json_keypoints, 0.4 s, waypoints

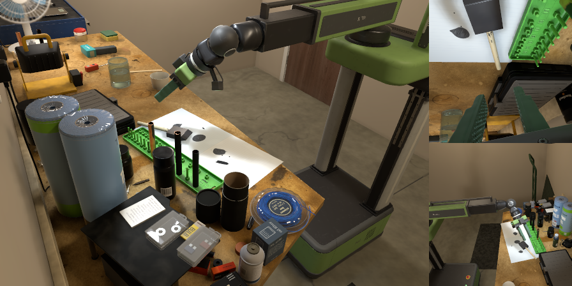R 841 -90 135, 41 -57 -71, 81 58 0, 39. Camera 1192 719 572, -45 -68 -57, -85 53 3
{"arm": {"points": [792.1, -21.0, 220.2, 817.1, -106.7, 134.8, 865.0, -72.4, 134.6]}}

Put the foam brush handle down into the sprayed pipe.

{"arm": {"points": [793.0, -22.3, 177.1, 817.3, -106.9, 90.4, 865.1, -72.6, 90.2]}}
